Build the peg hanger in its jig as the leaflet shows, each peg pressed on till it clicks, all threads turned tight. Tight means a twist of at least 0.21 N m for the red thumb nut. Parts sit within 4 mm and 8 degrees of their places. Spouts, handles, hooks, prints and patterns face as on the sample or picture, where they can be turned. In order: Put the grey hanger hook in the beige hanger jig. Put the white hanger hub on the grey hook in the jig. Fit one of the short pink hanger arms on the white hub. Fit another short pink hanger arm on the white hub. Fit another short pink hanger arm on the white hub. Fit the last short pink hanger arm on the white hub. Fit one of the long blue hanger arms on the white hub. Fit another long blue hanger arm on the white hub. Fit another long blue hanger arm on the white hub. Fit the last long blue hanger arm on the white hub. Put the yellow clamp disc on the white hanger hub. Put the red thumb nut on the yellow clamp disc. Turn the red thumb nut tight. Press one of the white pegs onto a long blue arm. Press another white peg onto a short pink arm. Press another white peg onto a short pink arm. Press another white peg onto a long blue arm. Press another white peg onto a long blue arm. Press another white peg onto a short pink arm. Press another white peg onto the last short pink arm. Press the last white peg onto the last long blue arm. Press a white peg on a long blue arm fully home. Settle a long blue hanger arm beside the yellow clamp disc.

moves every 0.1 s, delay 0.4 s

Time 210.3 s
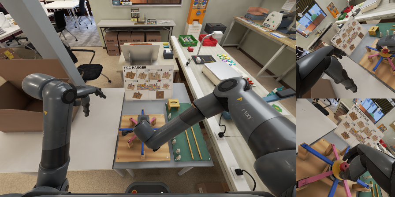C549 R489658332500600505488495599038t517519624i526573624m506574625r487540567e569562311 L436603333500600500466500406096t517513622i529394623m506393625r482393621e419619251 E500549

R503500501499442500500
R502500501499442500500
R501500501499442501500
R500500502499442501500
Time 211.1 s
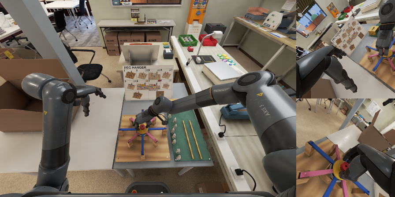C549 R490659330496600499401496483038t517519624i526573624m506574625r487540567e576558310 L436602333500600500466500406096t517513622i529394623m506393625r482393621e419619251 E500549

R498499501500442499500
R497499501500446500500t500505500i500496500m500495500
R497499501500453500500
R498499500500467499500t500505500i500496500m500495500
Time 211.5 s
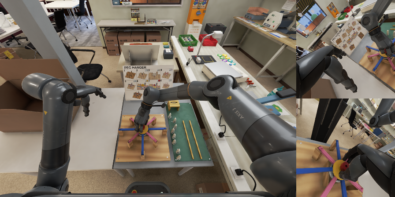C549 R491659331497600496448495415038t517519624i526573624m506574625r487540567e555564312 L437602333500600500466500406096t517513622i529394623m506393625r482393621e419619251 E500549

R499500500501484499500t500504500i500496500m500495500
R499500500501502500500t500501500i500500501m500499500
R500500500500521500500t500504499i500499500m500498499r500500499
R501500499500537500500t500508498i500498499m500496498r500500497
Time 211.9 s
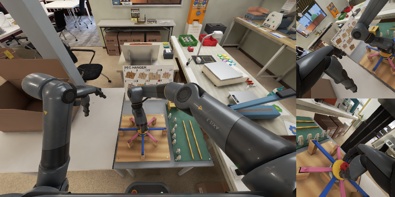C549 R491658332501600494534494406031t517523624i526570624m506570625r487540567e533567308 L437602333500600500466500406096t517513622i529394623m506393625r482393621e419619251 E500549

R501501499500549500500t501508498i500497499
R501500499500556501500t501508498i500497499m500495498r500500497
R500500498500559501500t501509498i500497499r500500497
R500499498500559501500m500494498r500500497
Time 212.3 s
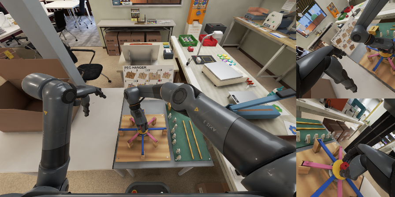C549 R491658332502600495534495406027t517525624i525569625m506568625r487540567e533568308 L437602333500600500466500406096t517513622i529394623m506393625r482393621e419619251 E500549

R499499499500559501500t501511498i500496499m500493498r500500497
R499499499500558501500r500500497
R498500499500558501500
R498500499500559501500m500492498r500501498
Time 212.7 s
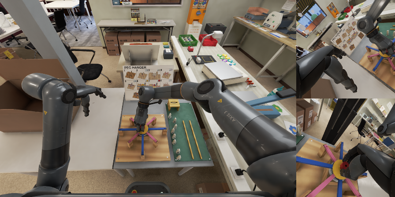C549 R491659331499600496459495409024t517527623i525566624m506567624r487540563e554565312 L436602333500600500466500406096t517513622i529394623m506393625r482393621e419619251 E500549

R498499499500559501500
R497499500500559501500
R497499501500559501500t502511497r500501499e478474510
R498500501501558500500
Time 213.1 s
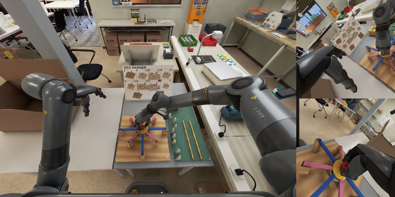C549 R490659331496600498404496471023t517527623i525566624m506567624r487540559e577561309 L436602333500600500466500406096t517513622i529394623m506393625r482393621e419619251 E500549

R501501501501558499500e468501509
R501501500501559498500r500501499
R501500501500559498500e468524504
R501501501500558499500e468530501
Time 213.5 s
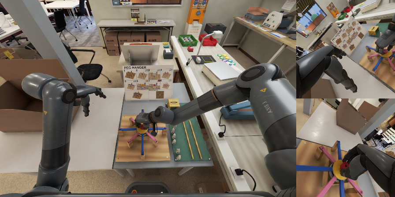C549 R489658331495600501416495554023t517527623i525565624m506567625r487541558e577550310 L436602333500600500466500406096t517513622i529394623m506393625r482393621e419619251 E500549

R500501501501558499500
R500500500501555498500e469534495
R501501500500547498500
R500500500500534499500t501506499i500498500m500496499
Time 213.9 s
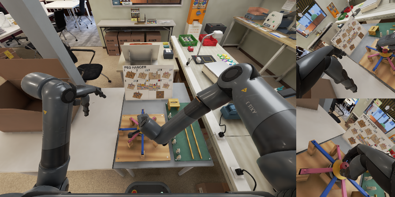C549 R489658332498600504486496599023t517527623i525565624m506567625r486542557e565555313 L436602333500600500466500406096t517513622i529394623m506393625r482393621e419619251 E500549

R500500499500516499500t500501500i500499500m500499500
R500499499t500499500i500501500m500501500
R501499500500500500500t500499500i500502500m500502500
Rt500498500i500503500m500502500
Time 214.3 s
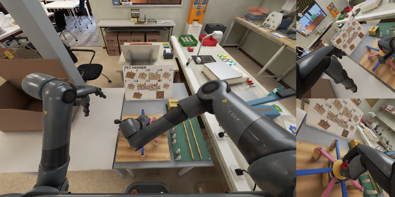C549 R489658332502600504553495584023t517527623i525565624m506567625r486543557e553568311 L437602333500600500466500406096t517513622i529394623m506393625r482393621e419619251 E500549

R500500500t500498500i500503500m500503500
Rt500495500i500504500m500505500r500499503
Rt500496500i500504500r500499505
Rr500499505
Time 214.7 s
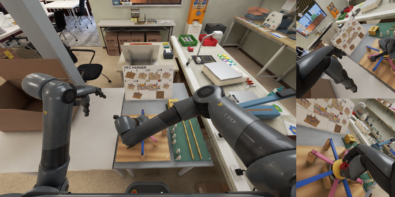C549 R489658332503600503570495571026t517525623i525566624m506568625r486543557e551571310 L436602333500600500466500406096t517513622i529394623m506393625r482393621e419619251 E500549

R500500500500493500500i500503500r500499506
R499500500501479500500r500499505e509486504
R499500499501464500500r500499504
R500500499500451500500e523468507
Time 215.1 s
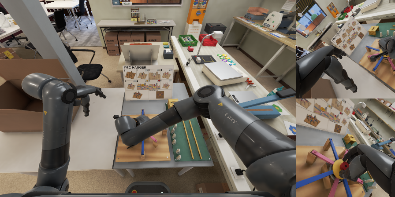C549 R489658332503600503570495571034t517521623i526571624m506573625r487542559e551571310 L437602333500600500466500406096t517513622i529394623m506393625r482393621e419619251 E500549

R500500499500444500500r500500501
R501499499499443500500e529466502
R501500498499442500500e529469499
R500499498499442501500
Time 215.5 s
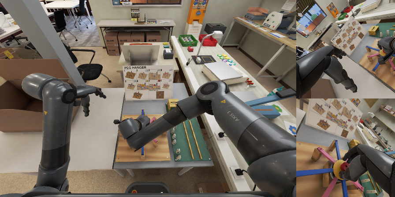C549 R489658332502600505547494588037t517520623i526573624m506574625r487540565e555566312 L437603333500600500466500406096t517513622i529394623m506393625r482393621e419619251 E500549

R500500498499442501500e531489493
R501500499499442501500
R503500500499442500500
R504500501500442500500
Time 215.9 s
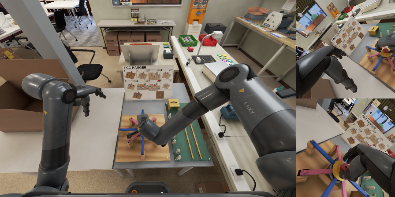C549 R489658332499600506477494597037t517520623i526574624m506574625r487540566e566552313 L436602333500600500466500406096t517513622i529394623m506393625r482393621e419619251 E500549

R504501502500442500500
R503501502499442500500
R501500502499442500500
R499499502499442500500
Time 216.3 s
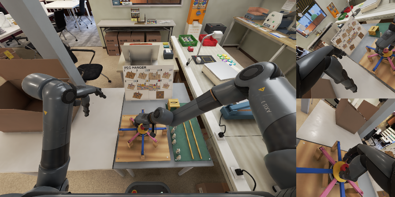C549 R488658330496600503411495546037t517520623i526574624m506574625r487540566e578552310 L437602333500600500466500406096t517513622i529394623m506393625r482393621e419619251 E500549

R499499501499442500500
R499499501499442500500
R499499501500442499500
R498499501500442499500
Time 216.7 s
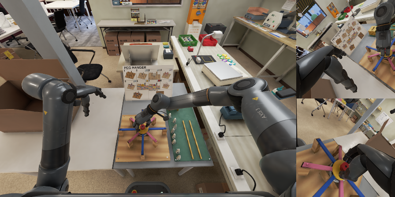C549 R490659331496600499407496463038t517520623i526574624m506574625r487540566e574563309 L436602333500600500466500406096t517513622i529394623m506393625r482393621e419619251 E500549

R497498501500445499500t500505500i500497500m500494499
R497498501500454499500
R498499501500467499500i500497501m500494500
R499500500500483500500t500504500i500497501m500496500
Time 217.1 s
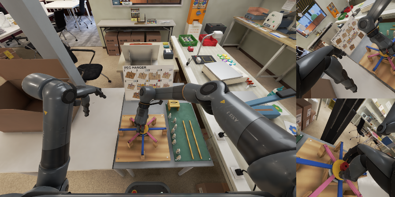C549 R491659331499600496477495403038t517520623i526574624m506574625r487540566e550568311 L437602333500600500466500406096t517513622i529394623m506393625r482393621e419619251 E500549

R500500500500502500500t500504500i500497500
R500500499500522500500t500499500i500499500m500499500
R500501499500538500500t500503499i500499499m500498499
R501501499500549500500t500507498i500497499m500496498r500500497e543495510
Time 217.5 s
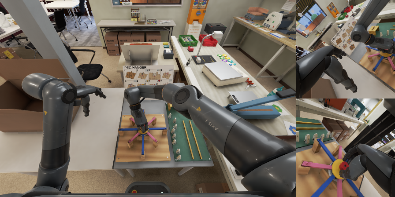C549 R491659332503600495543495410029t517524623i526571624m506568624r487540566e532569307 L437602333500600500466500406096t517513622i529394623m506393625r482393621e419619251 E500549

R501500499500556501500t501509498
R501499498500559501500t502509498i500496499r500500497
R500499498500559501500t502510498m500496499r500500497
R499499498500559501500t502511498i500495500m500495499r500500497
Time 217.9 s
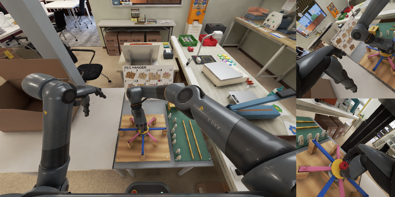C549 R491659332502600495527495404027t517524624i526569625m506566625r487540566e537570309 L437602333500600500466500406096t517513622i529394623m506393625r482393621e419619251 E500549

R499499498500559501500
R498499498499559502500t502512497i500495499m500494498r500500497
R498500498500559502500
R497500498500559501500r500501497
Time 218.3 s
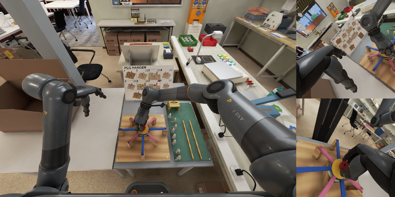C549 R490659331498600497441496420025t516526623i525568624m506565624r487541563e562566311 L436603333500600500466500406096t517513622i529394623m506393625r482393621e419619250 E500549

R496499498500559501500e485461510
R496499498500559502500e470465513
R499499500500559501500r500501499e471485510
R500500501500559500500
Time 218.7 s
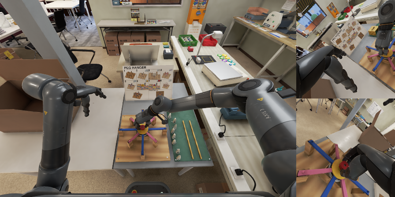C549 R490659331496600500400496492024t516526623i525567624m506565624r487541559e581561308 L436603333500600500466500406096t517513622i529394623m506393625r482393621e419619251 E500549

R501501501500559499500
R501501500501559498500
R500501500501558498500e470534500
R500501500501559499500e468535497
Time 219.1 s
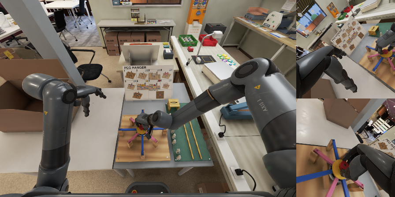C549 R489658331495600503429494570024t516526623i525567624m506565624r487542557e573548312 L437603333500600500466500406096t517513622i529394623m506393625r482393621e419619251 E500549

R500500500501555499500
R500500500500547499500e475529493
R500500501500534499500t502507499i500497500m500498500
R500499501500518500500t500501500i500499500m500499500
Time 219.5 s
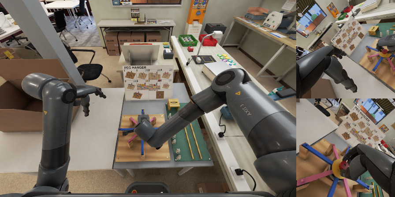C549 R489659332499600505507495600024t516526623i525567624m506564624r487542557e561559313 L436602333500600500466500406096t517513622i529394623m506393625r482393621e419619251 E500549

Rt500499500i500501500m500501500
Rt500499500i500502500m500502500
Rt500499500i500503500m500503500
Rt501498500i500503500m500503500
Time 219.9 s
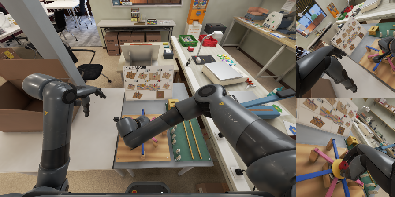C549 R489659332503600504567495574024t516525623i525567624m506564624r487542557e552571310 L437603333500600500466500406096t517513622i529394623m506393625r482393621e419619251 E500549

Rt501497500m500503500
hold
Rt500499500i500502500m500504500r500499504
R501500500500492499500m500504500r500498506
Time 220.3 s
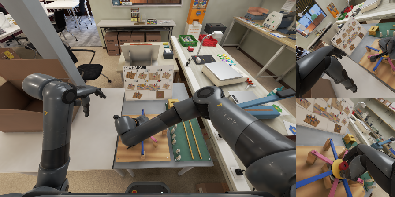C549 R489659332503600504571495570028t516523623i526569624m506567624r487542557e551572310 L436603333500600500466500406096t517513622i529394623m506393625r482393621e419619251 E500549

R501500499500477499500i500502500r500498507e510485505
R501500499500462500500r500499505
R500500499500450500500m500501500r500500504e524468507
R500500499500444500500
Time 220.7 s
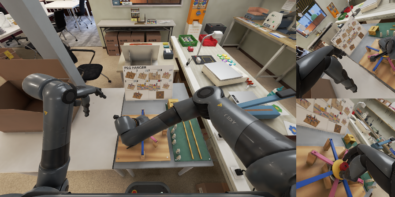C549 R489659332503600504571495570034t516520623i526571624m506570624r487542558e551572310 L437603333500600500466500406096t517513622i529394623m506393625r482393621e419619251 E500549

R500500499499442500500e530465502
R501500498499442501500e530467499
R500499499499442501500
R500499498499441501500
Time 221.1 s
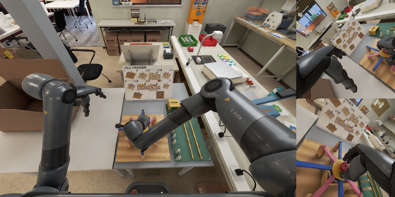C549 R489659332502600506528494596036t516520623i526573624m506573624r487540565e558563312 L437603333500600500466500406096t517513622i529394623m506393625r482393621e419619251 E500549

R501499499499441500500
R503501499499441500500
R504501500499442500500
R505501502499442500500
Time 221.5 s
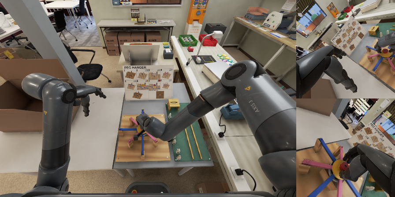C549 R489658331498600505446495584036t516520623i526573624m506573624r487540566e569550312 L437602333500600500466500406096t517513622i529394623m506393625r482393621e419619251 E500549

R503500502499442500500
R500500501499442500500
R499500502499442500500
R498499502499442500500
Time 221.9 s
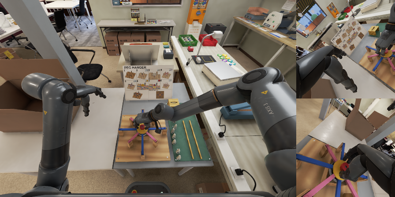C549 R489659330496600501401496514036t516520623i526573624m506573624r487540566e580555309 L436602333500600500466500406096t517513622i529394623m506393625r482393621e419619251 E500549

R499499501499442500500
R499499501499442499500
R498499501500442499500
R497498501500447499500t500505500i500496500m500496500
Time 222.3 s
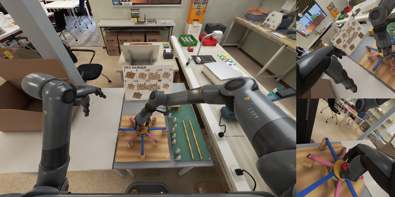C549 R491659331497600498425496434036t516520623i526573624m506573624r487540566e568564311 L436602333500600500466500406096t517513622i529394623m506393625r482393621e419619251 E500549

R497499500500454499500
R498499500500468499500m500496500
R499500500500485500500t500499500i500496500m500496500
R500500500500505500500m500496500
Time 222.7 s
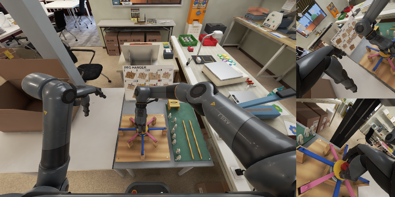C549 R491659331500600495501495400036t516520623i526573624m506573624r487540566e542568310 L437602333500600500466500406096t517513622i529394623m506393625r482393621e419619251 E500549

R500500500500523500500t501500500i500501500m500501500
R500500499500539500500t501506499i500501500m500499499
R501501499500550500500t501511498i500498500m500497499r500500497e545495510
R500500499500556501500t501514497i500495499m500495498
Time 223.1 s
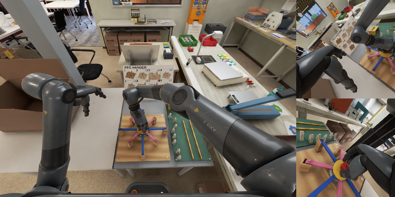C549 R491659332503600496547495412028t516524623i526569624m506569624r487540566e531569307 L437602333500600500466500406096t517513622i529394623m506393625r482393621e419619251 E500549

R500500499500558501500t501511498m500494499r500500497
R500499498501559501500t501510498i500496499m500492498r500500497
R499499498501559501500r500500497
R499499499500559501500t501511497i500496499
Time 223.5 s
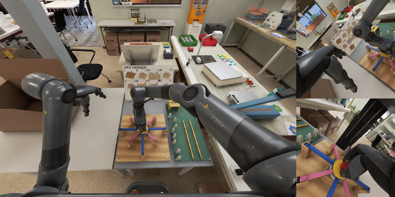C549 R491659331501600495498495400026t517526623i525568624m506568624r487540566e542569310 L437602333500600500466500406096t517513622i529394623m506393625r482393621e419619251 E500549

R499499500500559501500r500500497e544486490
R499500499500558501500
R498500499501558501500
R496499499501559501500r500501498
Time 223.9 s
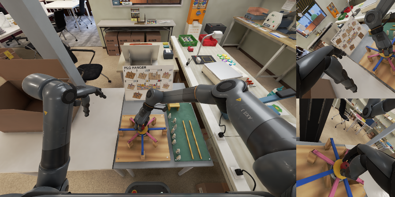C549 R490659331498600498424497436023t517528623i525566624m506568624r487540562e568565310 L436603333500600500466500406096t517513622i529394623m506393625r482393621e419619251 E500549

R497499501501559501500e470468513
R499500502501559501500
R501501502501559499500t502511497m500492497r500501499e476510506
R502501501501559498500 Le500499499
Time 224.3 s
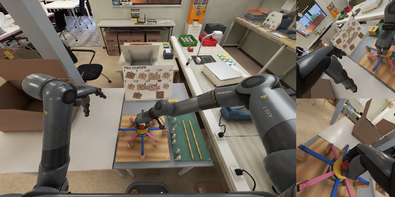C549 R490660331496600500400496505023t516528623i525566624m506568624r487540559e580556308 L436603333500600500466500406096t517513622i529394623m506393625r482393621e419619251 E500549

R502501501501558498500
R501500501501558499500e470532500
R500501501501559499500
R500501501501554499500e470534494
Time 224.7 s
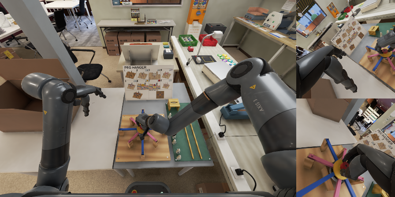C549 R489658331496600504448495585023t516527623i525565624m506567625r487542557e570550312 L437602333500600500466500406096t517513622i529394623m506393625r482393621e419619252 E500549

R501500500500546499500
R501500500500532499500t501506499i500499500m500496499
R500499499500515499500t500499500i500499500m500499500
Ri500501500m500501500
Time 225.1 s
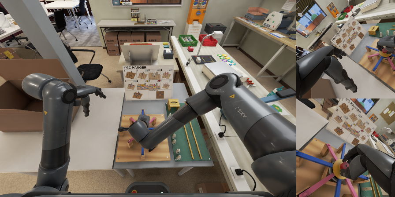C549 R489659332500600505520495598023t517527623i525565624m506567624r487542557e558563312 L437602333500600500466500406096t517513622i529394623m506393625r482393621e419619251 E500549

Rt500499500i500502500m500502500
Rt500499500i500503500m500503500
Rt500498500i500503500m500503500
Rt500496500i500503500m500503500
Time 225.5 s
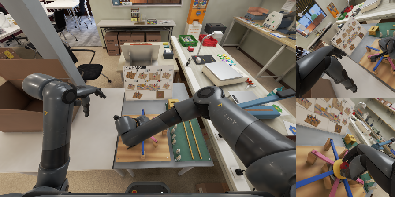C549 R489659332503600504571495571024t517526623i525566624m506567625r487542557e551572310 L437603333500600500466500406096t517513622i529394623m506393625r482393621e419619251 E500549

Rm500503500r500500501
Ri500503500r500499505
R500500500500492500500
R500500499500477500500i500503501r500499505e510485505
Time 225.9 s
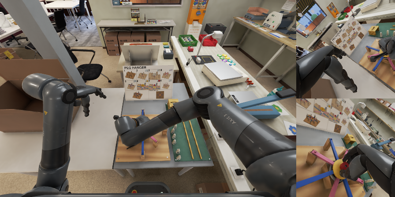C549 R489659332504600504571495571029t517524623i526569624m506571625r487542557e551572310 L437603333500600500466500406096t517513622i529394623m506393625r482393621e419619251 E500549

R501500499500462500500t500499501r500499505
R501500499500451500500r500499505e526468507
R501500499500445501500t500499500
R501500499500442501500e530465502
R501500498500441500500
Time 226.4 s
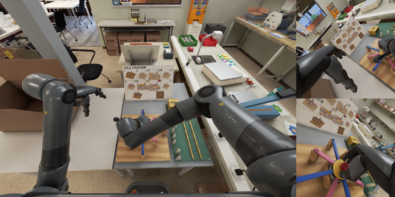C549 R489659332503600504559495581035t517521623i526572624m506573625r487541562e553569311 L437603333500600500466500406096t517513622i529394623m506393625r482393621e419619251 E500549

R500499499499442500500e530476496 Le501500500
R501499500499442500500
R501500500499442501500
R502501500499441500500
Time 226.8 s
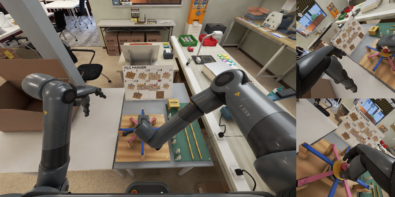C549 R489659332499600506486494599037t517520624i526573625m506573625r487540566e564556313 L436602333500600500466500406096t517513622i529394623m506393625r482393621e419619251 E500549

R504501501499442500500
R504500502499442500500
R503500502499442500500
R500500502500442500500
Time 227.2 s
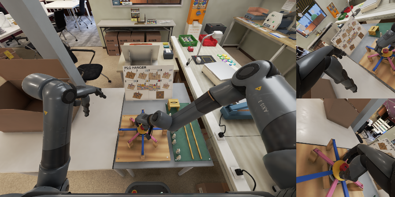C549 R489659331496600503416494554037t517520623i526573625m506573625r487540566e577551310 L437603333500600500466500406096t517513622i529394623m506393625r482393621e419619251 E500549

R499500502499442500500
R498499502499442500500
R498499502499442500500
R498499501500442499500
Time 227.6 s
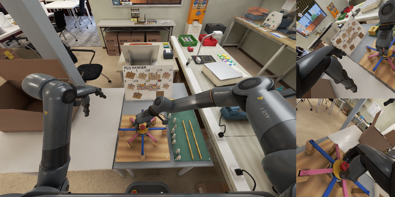C549 R490659331496600499404496471037t517520623i526573625m506573625r487540566e578562309 L436602333500600500466500406096t517513622i529394623m506393625r482393621e419619251 E500549

R498499501500442499500
R497499500500446499500t500505500i499494500m500494500
R497499500500454499500t500511500i499488500m500488500
R498499500500468499500t500512500i499488500m500488500
